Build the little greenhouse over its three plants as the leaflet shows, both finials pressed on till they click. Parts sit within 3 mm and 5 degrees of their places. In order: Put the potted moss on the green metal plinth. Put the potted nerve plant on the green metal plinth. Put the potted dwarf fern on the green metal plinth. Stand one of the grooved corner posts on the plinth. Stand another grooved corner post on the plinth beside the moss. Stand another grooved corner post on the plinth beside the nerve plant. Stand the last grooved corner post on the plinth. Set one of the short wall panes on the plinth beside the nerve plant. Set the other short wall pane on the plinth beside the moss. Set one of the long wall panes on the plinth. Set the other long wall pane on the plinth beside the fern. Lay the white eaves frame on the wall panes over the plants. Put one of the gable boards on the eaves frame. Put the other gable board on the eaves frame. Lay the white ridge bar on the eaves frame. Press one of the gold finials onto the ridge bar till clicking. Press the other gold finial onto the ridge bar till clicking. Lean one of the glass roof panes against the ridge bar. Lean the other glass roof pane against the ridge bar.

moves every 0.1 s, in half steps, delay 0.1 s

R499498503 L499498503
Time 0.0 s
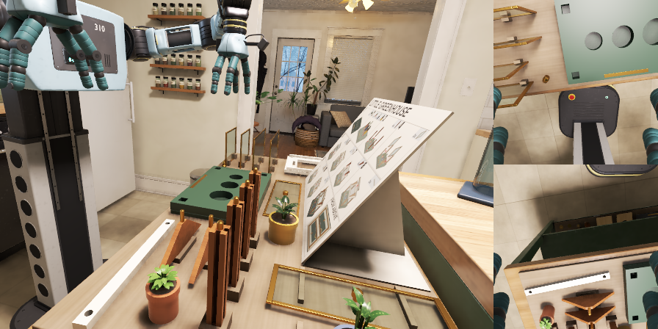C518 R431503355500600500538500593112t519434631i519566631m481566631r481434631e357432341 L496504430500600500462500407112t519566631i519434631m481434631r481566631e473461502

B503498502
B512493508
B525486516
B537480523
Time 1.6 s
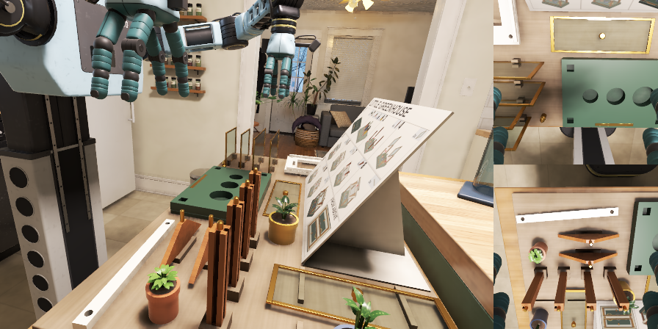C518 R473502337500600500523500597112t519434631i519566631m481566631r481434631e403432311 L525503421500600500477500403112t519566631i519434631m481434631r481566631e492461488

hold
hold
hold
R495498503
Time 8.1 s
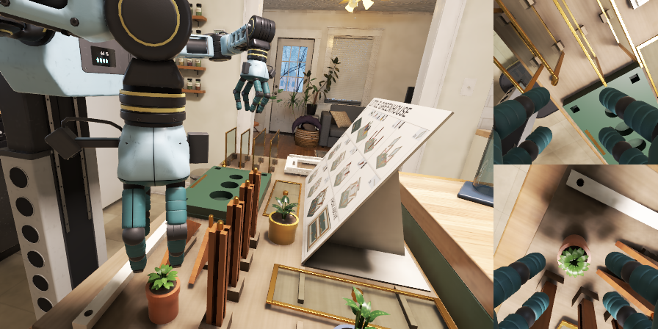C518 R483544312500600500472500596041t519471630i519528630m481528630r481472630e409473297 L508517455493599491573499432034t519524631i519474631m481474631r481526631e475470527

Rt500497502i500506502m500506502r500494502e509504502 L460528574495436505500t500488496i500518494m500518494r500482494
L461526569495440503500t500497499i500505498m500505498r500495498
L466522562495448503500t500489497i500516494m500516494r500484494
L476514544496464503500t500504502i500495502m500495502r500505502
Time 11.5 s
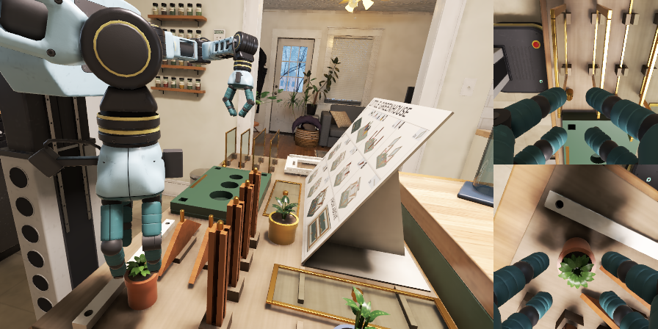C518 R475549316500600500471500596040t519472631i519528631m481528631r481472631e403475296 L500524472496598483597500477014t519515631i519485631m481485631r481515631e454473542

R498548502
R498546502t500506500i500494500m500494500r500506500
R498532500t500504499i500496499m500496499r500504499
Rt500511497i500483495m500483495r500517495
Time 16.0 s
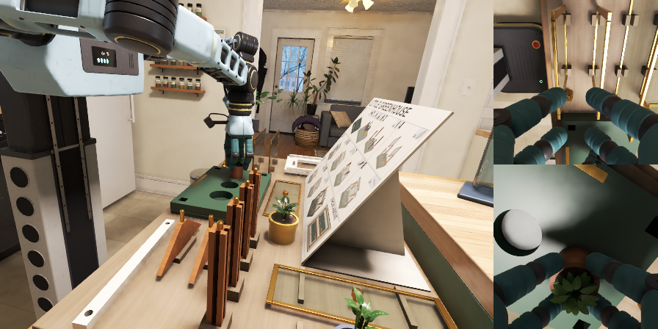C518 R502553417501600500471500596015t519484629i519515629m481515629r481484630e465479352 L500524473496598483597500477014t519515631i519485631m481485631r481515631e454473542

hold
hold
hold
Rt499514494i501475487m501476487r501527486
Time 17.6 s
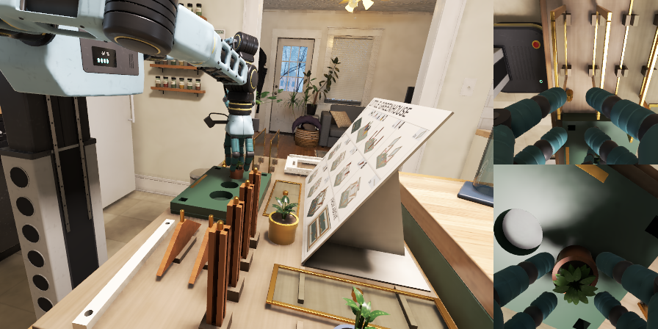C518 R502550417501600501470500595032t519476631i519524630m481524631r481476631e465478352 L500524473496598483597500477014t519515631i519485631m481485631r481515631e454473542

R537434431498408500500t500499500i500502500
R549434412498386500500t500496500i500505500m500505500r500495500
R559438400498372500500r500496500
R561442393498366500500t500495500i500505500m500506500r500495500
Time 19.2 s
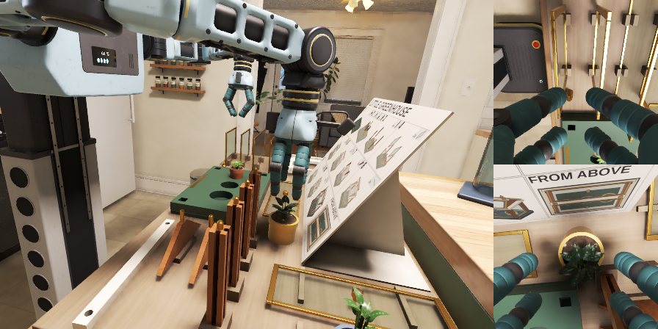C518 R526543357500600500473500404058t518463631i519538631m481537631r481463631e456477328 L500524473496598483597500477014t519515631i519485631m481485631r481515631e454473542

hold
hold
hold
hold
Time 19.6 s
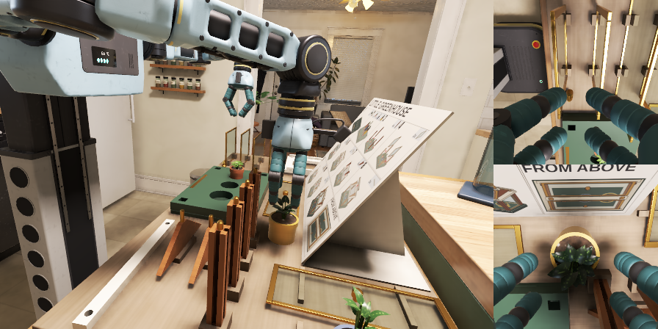C518 R526544357500600500476500403058t518463631i519538631m481537631r481463631e455477327 L500524473496598483597500477014t519515631i519485631m481485631r481515631e454473542

R500528498
R502558498500500502500
R502576500
R500574500t500506500i500494500m500494500r500506500
R498550500t500502500i500496500m500496500r500504500
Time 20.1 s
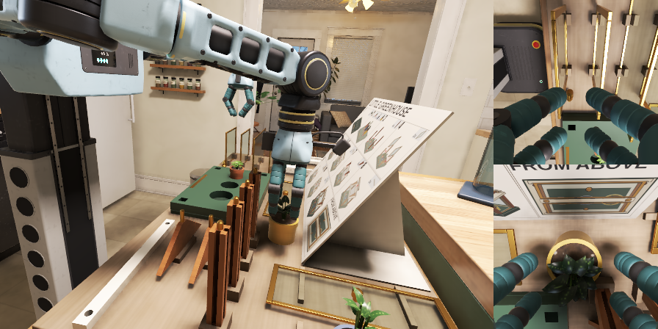C518 R526552356499600500476500403058t518463631i519538631m481537631r481463631e457482330 L500524473496598483597500477014t519515631i519485631m481485631r481515631e454473542

Rt500511498i500482497m500482497r500517497
Rt500505500i500495500m500495500r500505500
Rt500505500i500496501m500496501r500505500
Rt500504500i500494500m500493500r500508499
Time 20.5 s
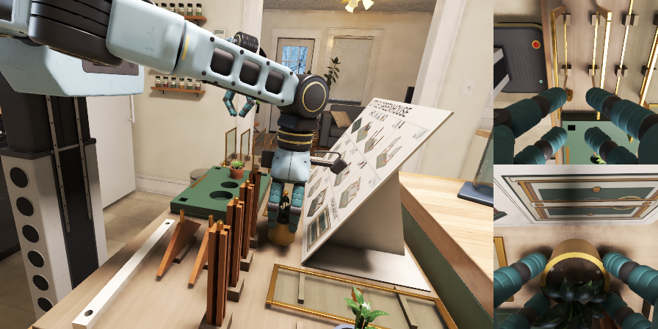C518 R526557357499600500476500403041t518471630i519528630m481528630r481471631e457484330 L500524473496598483597500477014t519515631i519485631m481485631r481515631e454473542

Rt500514496i500477493m500477493r500524493
Rt500523492i500464485m500464485r500536485
R498496498i500466485
R500478500t500517495i500472490m500472490r500528490
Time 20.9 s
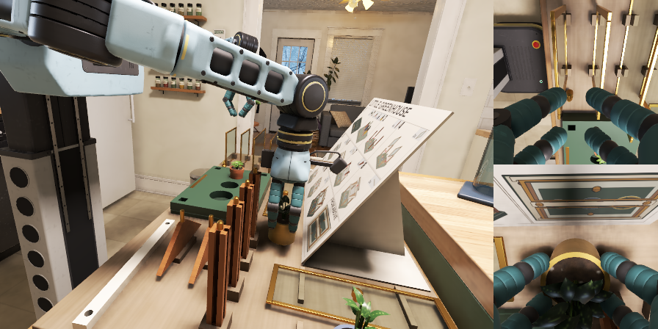C518 R526557357499600500476500403037t519473630i519526630m481527631r481473631e457484330 L500524473496598483597500477014t519515631i519485631m481485631r481515631e454473542

R504456507t500510497i500482494m500481494r500519494
R509436531t500509498i500483495m500483495r500517495
R506428560t499509498i500484495m500484495e518464529
R481436586t499510497i500482494m500481494r500520494
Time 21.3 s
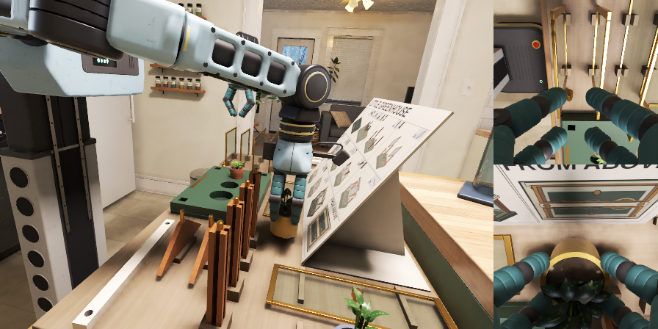C518 R528551359500600500476500403037t519473630i519526630m481526631r481472631e458480332 L500524473496598483597500477014t519515631i519485631m481485631r481515631e454473542

R447452599t499512497i500479493m500479493r500522493
R407474595t500514496i500476492m500476492r500525492
R381492584t500515496m500475491r500526491
R366508571
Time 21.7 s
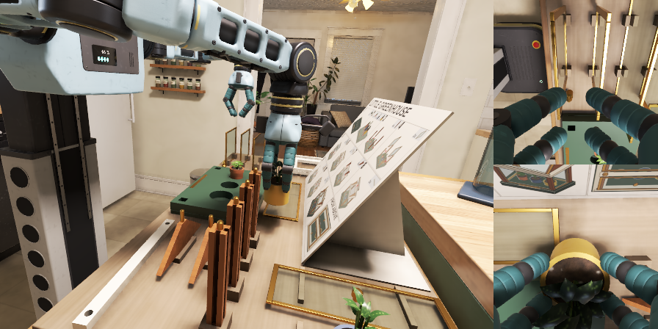C518 R522544373500600499476499403037t519473630i519526630m481526631r481473631e458476331 L500524473496598483597500477014t519515631i519485631m481485631r481515631e454473542

R363518557
R382524543
R408524529t499514497m500476492r500525492
R444518516
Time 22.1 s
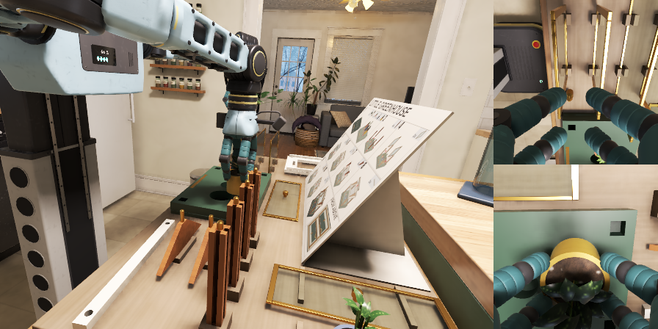C518 R500546384501600499476500403037t519473630i519526630m481526631r481473631e453477324 L500524473496598483597500477014t519515631i519485631m481485631r481515631e454473542

R471510506
Rt499513496i500478492m500477492r500524492
Rt500513497i501478493m501478493r501523493
hold
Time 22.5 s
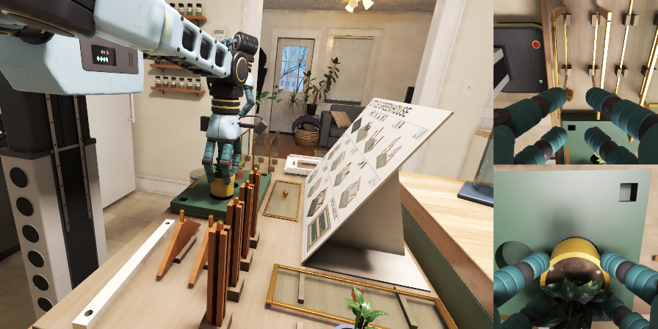C518 R495548385500600500476500403037t519473630i519526630m481526631r481473631e453477323 L500524473496598483597500477014t519515631i519485631m481485631r481515631e454473542

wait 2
Rt499512497i501479493r501522493
R497500496498500500500
R495508497
R496516499e506500507
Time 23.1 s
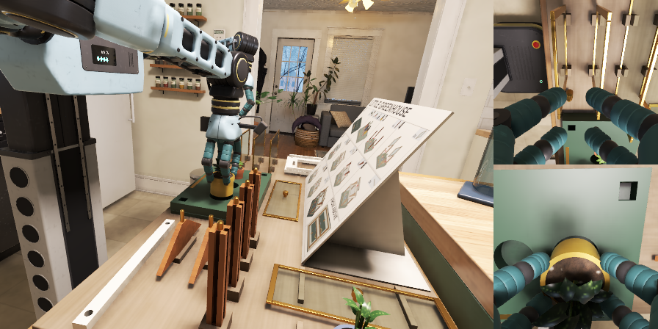C518 R495549385499600499476499403037t519473630i519526630m481526631r481473631e453477323 L500524473496598483597500477014t519515631i519485631m481485631r481515631e454473542

R498522498
R498524498
R498522498
R496520499
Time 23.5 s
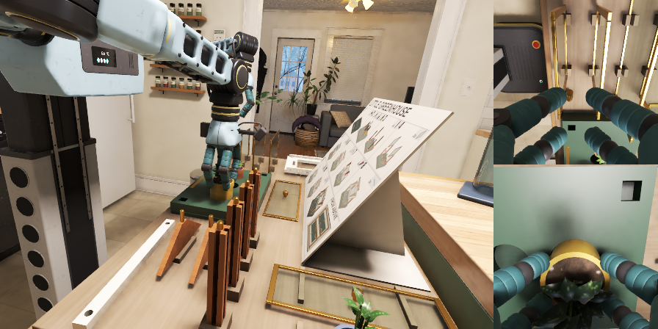C518 R495553385499600499476499403037t519473630i519526630m481526631r481473631e453478324 L500524473496598483597500477014t519515631i519485631m481485631r481515631e454473542

hold
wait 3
R498500500t500506499i501489497m501489497r501512497
Rt500501500i500501500m500501500r500501500
Rt500498500i500502500m500502500r500498500
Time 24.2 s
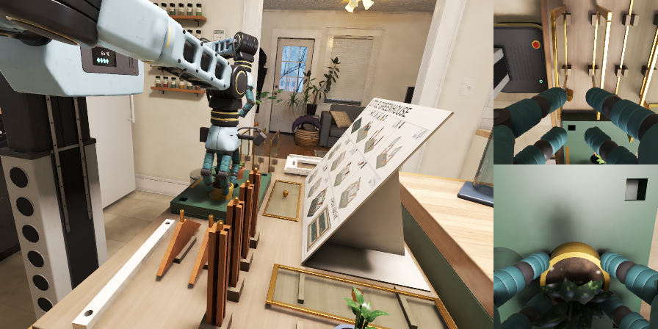C518 R494554385499600499476499403038t519473630i519527630m481527631r481472631e453479324 L500524473496598483597500477014t519515631i519485631m481485631r481515631e454473542

Rt500496500i500503500m500503500r500496500
R498500498t500492500i500506500m500506500r500493500
Rt500493500i500507500m500507500r500493500
Rt500496500r500495500
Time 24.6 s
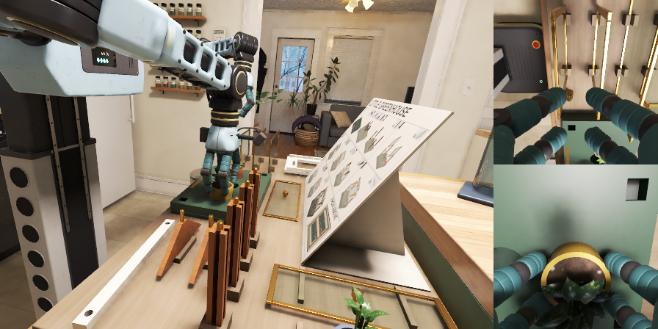C518 R494554385499600499476499403049t519467631i519532631m481532631r481467631e453479324 L500524473496598483597500477014t519515631i519485631m481485631r481515631e454473542

Ri500503500m500503500r500498500
R498484498m500501500
R498456498
R501430494500500498500
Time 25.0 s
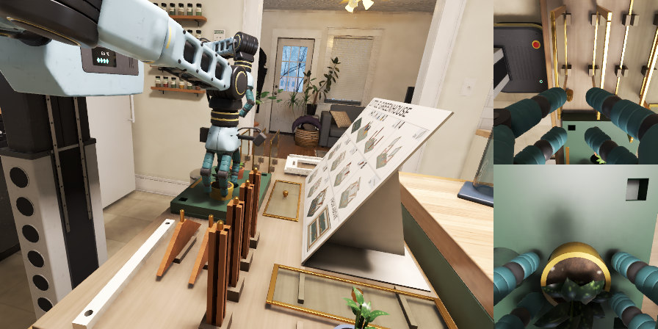C518 R494554385499600499476499403055t519465631i519536631m481536631r481464631e453479324 L500524473496598483597500477014t519515631i519485631m481485631r481515631e454473542

R503416485499502496500
R510410461498504492500
R520404428498506488500
R533406395497510484500
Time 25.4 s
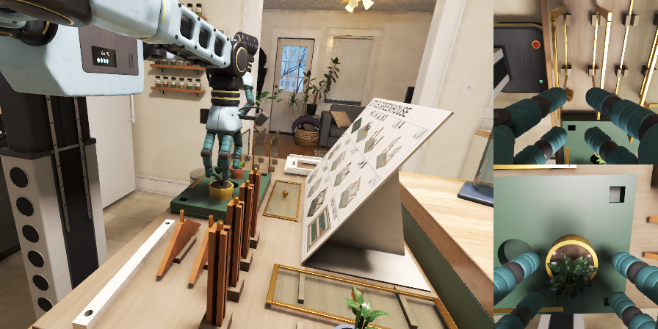C518 R496540382502600499475499403055t519465631i519536631m481536631r481464631e450472320 L500524473496598483597500477014t519515631i519485631m481485631r481515631e454473542

R542414371497510484500
R548430357494512483500
R552444348494512483500
R557460343492512481500t500497500i500503500m500503500r500497500
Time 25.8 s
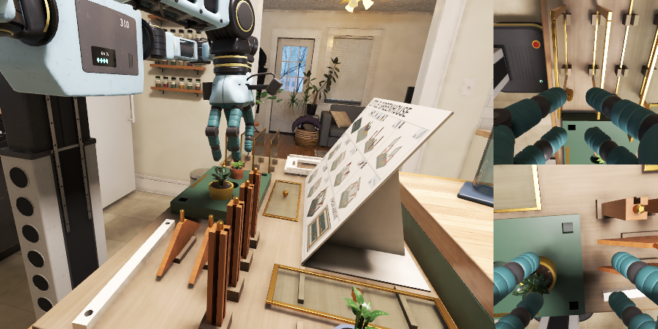C518 R502528365510599497471500404055t519465631i519536631m481536631r481464631e442468312 L500524473496598483597500477014t519515631i519485631m481485631r481515631e454473542

R561476340492512481500e455496469
R563492340492512481500e464500477
R565506341492512481500
R565520341492512481500
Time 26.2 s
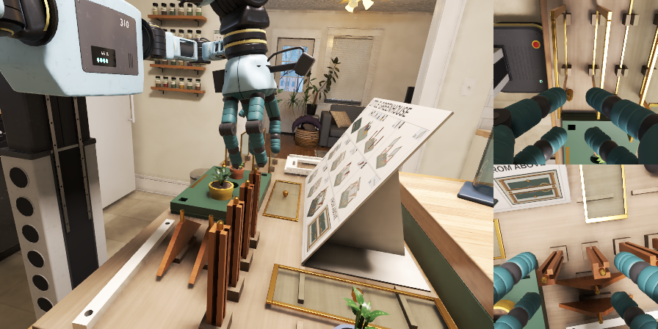C518 R513523336520598492463500407060t519462631i519538631m481538631r481462631e433468306 L500524473496598483597500477014t519515631i519485631m481485631r481515631e454473542

R566534345492512481500
R567548349490512482500
R565562360490512480500
R557568380490510482500
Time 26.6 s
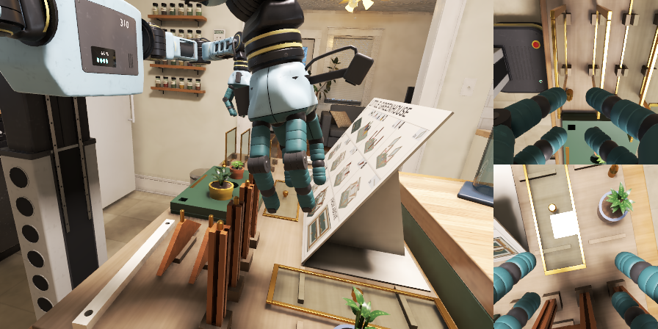C518 R522527314527595488458501409060t519462631i519538631m481538631r481462631e432470305 L500524473496598483597500477014t519515631i519485631m481485631r481515631e454473542

R546566409490508484500
R530550441493506487500
R516530470494504491500
hold
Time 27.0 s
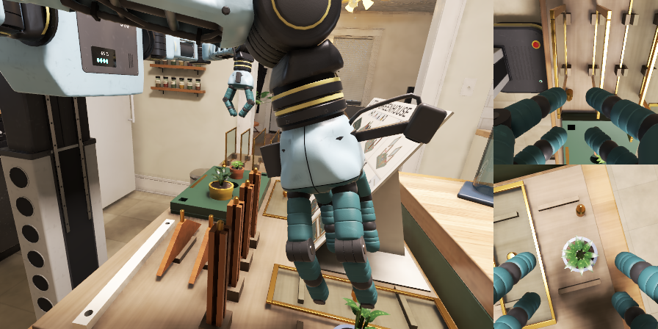C518 R531538297535592482453501412060t519462631i519538631m481538631r481462631e436476308 L500524473496598483597500477014t519515631i519485631m481485631r481515631e454473542

hold
hold
hold
hold
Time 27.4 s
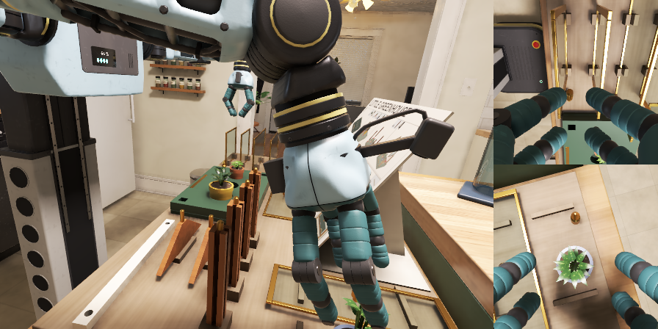C518 R532539296536591481453500412060t519462631i519538631m481538631r481462631e436476308 L500524473496598483597500477014t519515631i519485631m481485631r481515631e454473542

R508520498
R515542495
R524566489
R530576486
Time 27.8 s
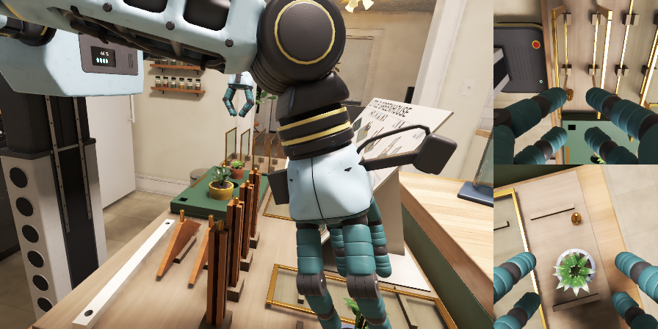C518 R533543295536591481453500412060t519462631i519538631m481538631r481462631e438477309 L500524473496598483597500477014t519515631i519485631m481485631r481515631e454473542

R528572486
R522558489t500506500i500494500m500494500r500506500
R511536494t500503500i500495500m500495500r500505500
Rt500512499i500482498m500482498r500518498
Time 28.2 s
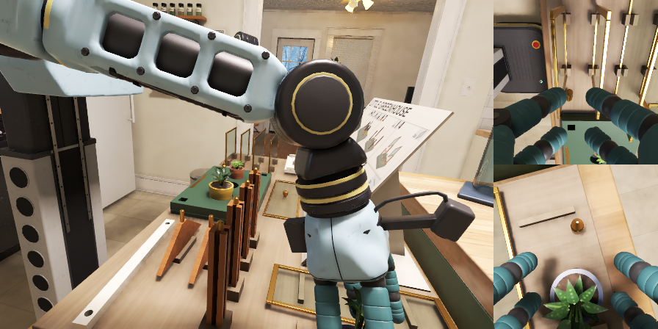C518 R538554293536592481453500412055t519464631i519536631m481536631r481464631e444484315 L500524473496598483597500477014t519515631i519485631m481485631r481515631e454473542

Rt500505500i500495500m500495500r500505500
Rt500504501i500496501m500496501r500504501
Rt500504500i500493499m500490499r500510499
Rt500513497i500479494m500476494r500524494
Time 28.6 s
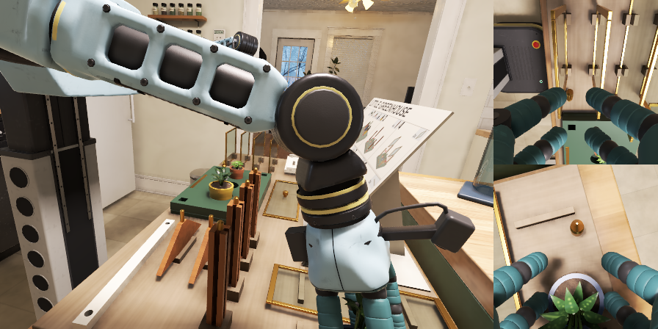C518 R538555293536591481453500412040t519471631i519528631m481530631r481470631e446485316 L500524473496598483597500477014t519515631i519485631m481485631r481515631e454473542

Rt500517494i500473490m500470489r500530489
R498496500t500497501i500507502m500498500r500502500
R495480507500504498500m500498500
R490458520500510498500
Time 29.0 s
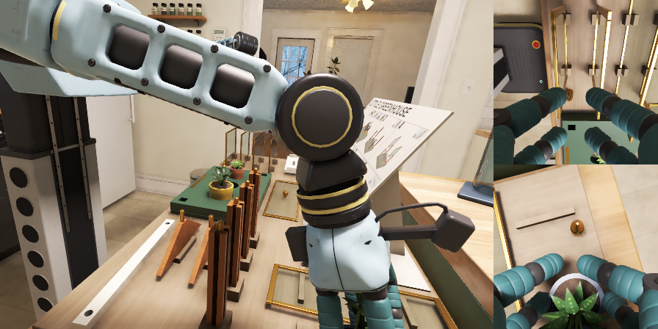C518 R539555293536591481453500412017t519480629i519514628m481530631r481471631e446485316 L500524473496598483597500477014t519515631i519485631m481485631r481515631e454473542

R483436555500520500500m500496500
R474424591500532500500m500495499r500504499
R471422625500542500500e499446494
R471426647500548500500m500494499r500505499
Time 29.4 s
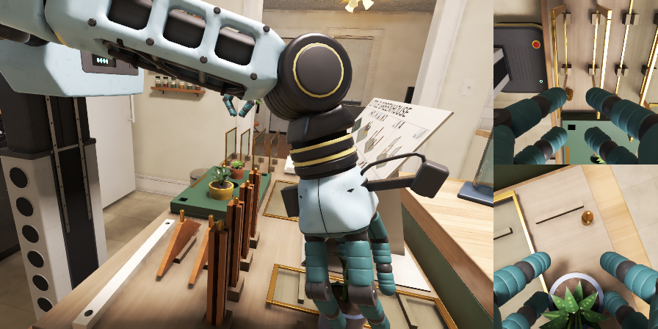C518 R536546302534591477443500418038t519473631i519527631m481530632r481470632e443480313 L500524473496598483597500477014t519515631i519485631m481485631r481515631e454473542

R474434659500550502500
R479444666502552502500m500494499r500506499
R480454670500554502500m500493499
R481464672500556502500r500507499
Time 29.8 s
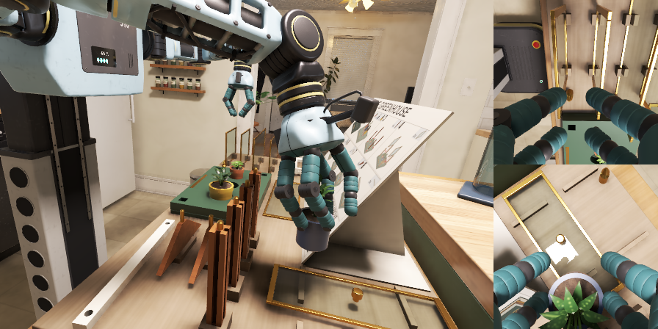C518 R533536327527591468423501437038t519473631i519527631m481530631r481470631e446473316 L500524473496598483597500477014t519515631i519485631m481485631r481515631e454473542

R475472675500556502500
R471480674500558502500m500492498r500508498
R461490674500556502500
R449498668500556502500r500509498
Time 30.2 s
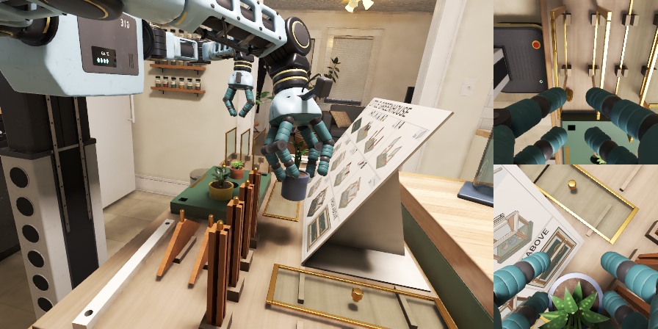C518 R529532358514591461405500468038t519473631i519527631m481529631r481470631e459471334 L500524473496598483597500477014t519515631i519485631m481485631r481515631e454473542

R432504661502554500500m500492498
R417510652502552500500m500491498
R400520637502548500500r500510498e519516570
R390528621500546502500e515504560
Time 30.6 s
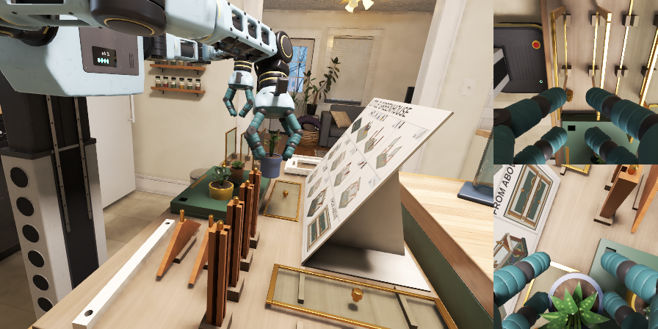C518 R517533383502591459400501496038t519473631i519527631m481529631r481470631e465474348 L500524473496598483597500477014t519515631i519485631m481485631r481515631e454473542

R391542596500540502500m500490498e509504545
R400552570500536502500r500511498e504514530
R425560544500528502500e503530522
R450560525502522502500m500489498r500512498
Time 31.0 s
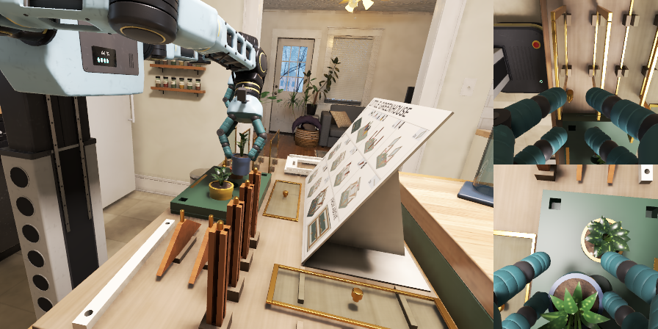C518 R501541397494591459401501517038t519473631i519527631m481529631r481471631e466475354 L500524473496598483597500477014t519515631i519485631m481485631r481515631e454473542

R473546510502514502500
Rr500512498
Rm500488498
Rr500513498
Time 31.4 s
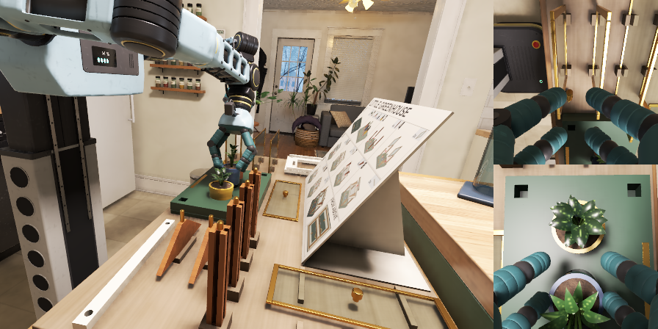C518 R498547398491591460403500523038t519473631i519527631m481529631r481471631e466479355 L500524473496598483597500477014t519515631i519485631m481485631r481515631e454473542

Rm500487498
hold
Rm500486497r500513497
hold
Rr500514497
Rm500486497
Rm500485496r500514496
hold
Rr500515496
Rm500485496
Rm500484496
R495498497r500516496
R493500497
R493504497502500498500
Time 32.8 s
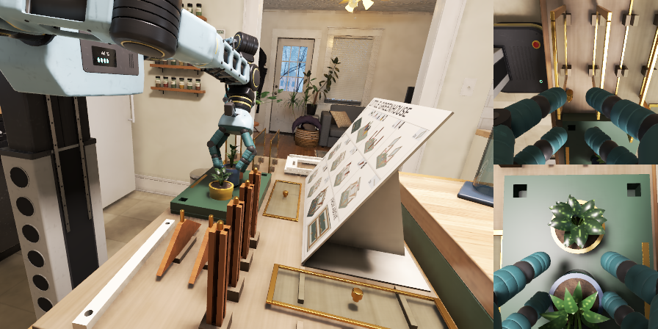C518 R498547398491591460403500523038t519473631i519527631m481529631r481471631e466479355 L500524473496598483597500477014t519515631i519485631m481485631r481515631e454473542

R496510499m500483496
R498516498r500517496
R498522498m500483495r500517495
R498524498
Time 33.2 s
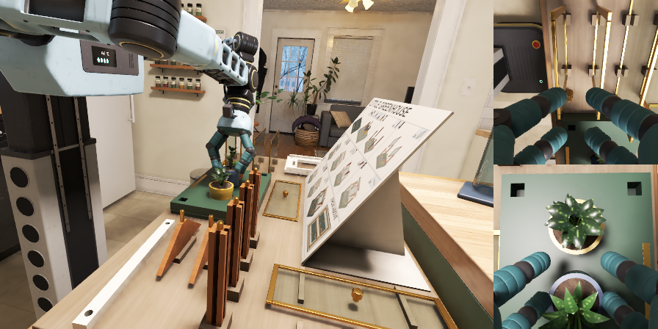C518 R498549398492592461403501523038t519473631i519527631m481529631r481471631e466480355 L500524473496598483597500477014t519515631i519485631m481485631r481515631e454473542

R498522498m500482495r500518495
R498516498
hold
hold
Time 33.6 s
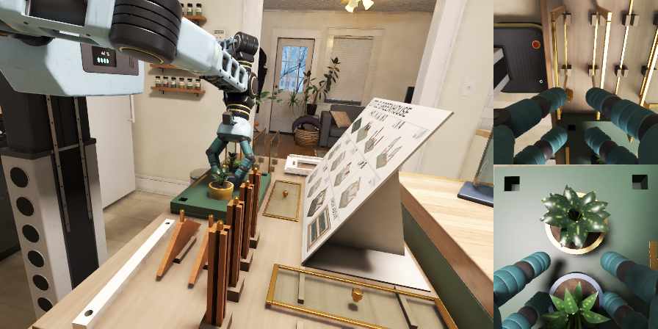C518 R498552398492592461403501523038t519473631i519527631m481529631r481471631e466481355 L500524473496598483597500477014t519515631i519485631m481485631r481515631e454473542

hold
Rm500481495r500519495
hold
Rt500493500i500506500m500487496r500513496
Rt500491500i500509500m500491497r500509497
Rm500492497r500508497
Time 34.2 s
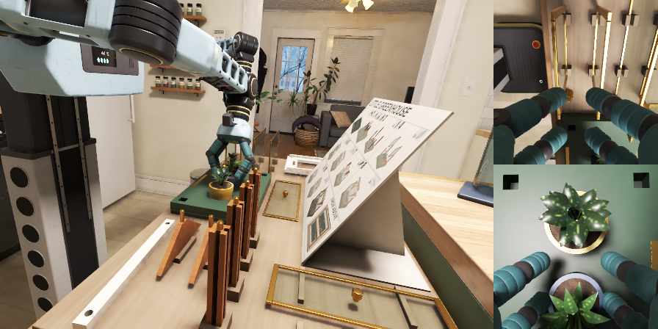C518 R498552398492592461403501523044t519469631i519530631m481529631r481471631e466481355 L500524473496598483597500477014t519515631i519485631m481485631r481515631e454473542

Rm500494498r500507498
Rm500495498r500505498
Rm500496499r500504499
Rm500497499r500503499
Rm500498500r500502500
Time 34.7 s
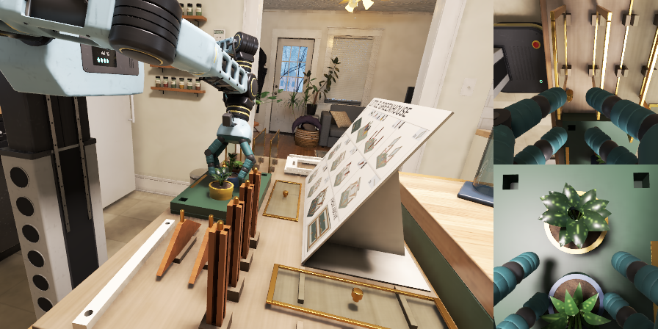C518 R498552398492592461403501523055t519464631i519536631m481530630r481470630e466481355 L500524473496598483597500477014t519515631i519485631m481485631r481515631e454473542

Rm500499500r500501500
Rm500501500r500499500
Rm500501500r500498500
Rm500502501r500497501
R498494500m500504501r500496501
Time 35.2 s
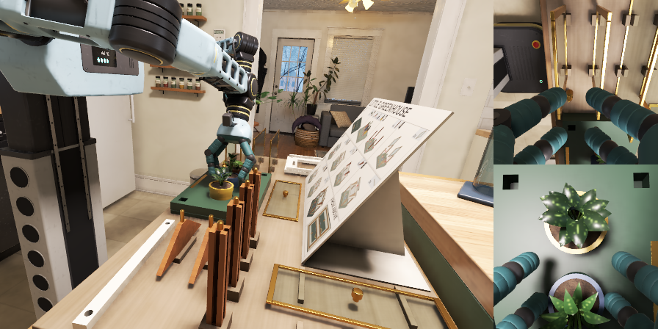C518 R498552398492592461403501523055t519464631i519536631m481532630r481468630e466481355 L500524473496598483597500477014t519515631i519485631m481485631r481515631e454473542

R500474508m500504501r500496501
R502448520t500501500i500499500m500500501r500501500
R505418534502498500500t500504499i500493499m500493499r500507499
R506400538502490500500t500504500i500496500m500497500r500503500e504438528 Le502500498
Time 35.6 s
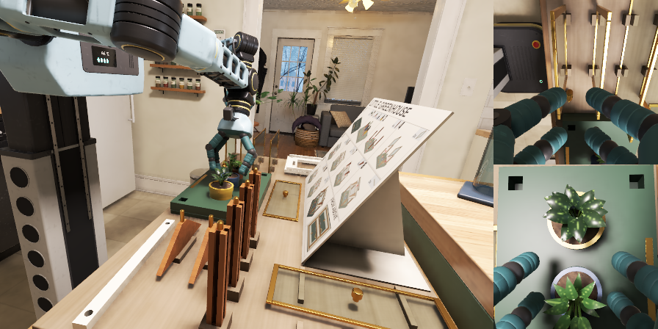C518 R498548400492592461403501523055t519465631i519536631m481534631r481466631e466480356 L500524473496598483597500477014t519515631i519485631m481485631r481515631e454473542

R507394523508470500500t500507500i500490499m500491499r500509499e501426504
R507396496514448499500t500504500i500497500m500499500r500501500
R509412453521426502500t500505500i500491499m500491499r500509499
R510428412523410503500i500498500m500498500r500501500
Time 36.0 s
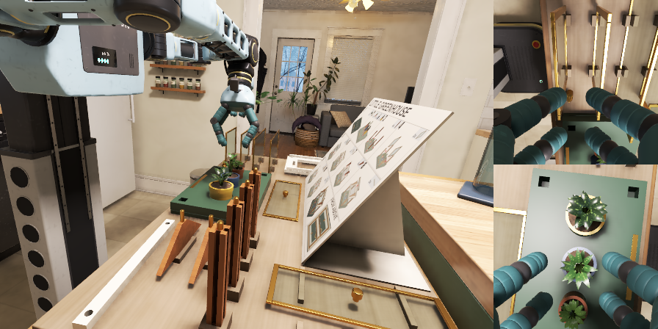C518 R500530402501594466400501500040t519471631i519527631m481527631r481473630e465467353 L500524473496598483597500477014t519515631i519485631m481485631r481515631e454473542

R512450381524400507500t500505500i500492499m500491499r500508499
R514468362524396509500i500497501m500497501r500503501
R514486352524394515500t500502500i500500501m500500501r500500501
R517498345522392518500t500507498i500490497m500490497r500510497
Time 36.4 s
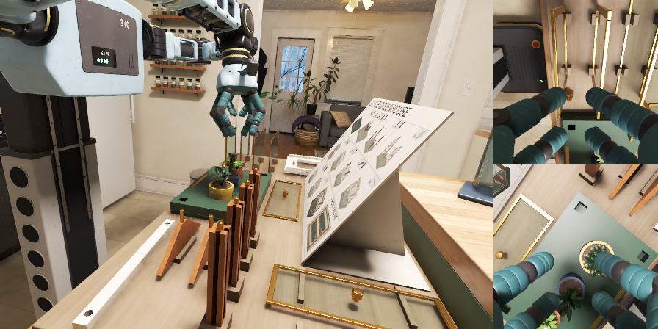C518 R503523382511598484416500446030t519476631i519523631m481522631r481478631e455465327 L500524473496598483597500477014t519515631i519485631m481485631r481515631e454473542

R516508343519392521500t500502500i500499500m500501500r500500501
R516514350515396521500t500504499i500491498m500492498r500508498
R511518377510412518500t500498501i500504501m500504501r500496501
R508518411507432515500i500504501
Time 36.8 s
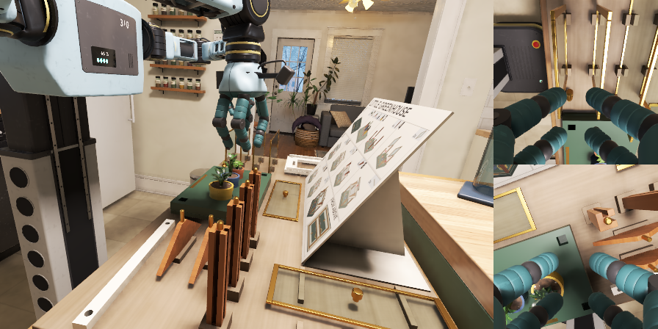C518 R505525361505600498454500411021t519480630i519517630m481517630r481483630e445468315 L500524473496598483597500477014t519515631i519485631m481485631r481515631e454473542

R504512450504458509500m500505501r500495501
R501506477501478506500
hold
R498500498
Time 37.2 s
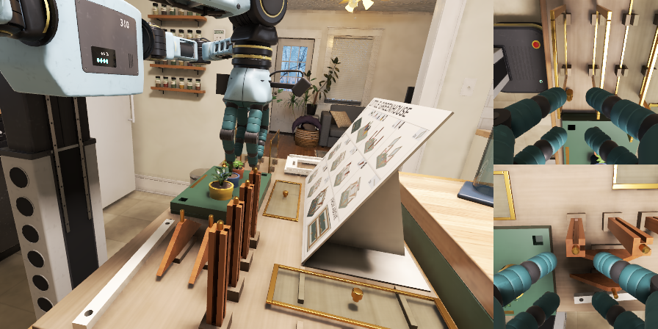C518 R506527353499600501477501403028t519478631i519522631m481522631r481478631e441470311 L500524473496598483597500477014t519515631i519485631m481485631r481515631e454473542

hold
hold
R498522500498500498500
R498546500
R498560500
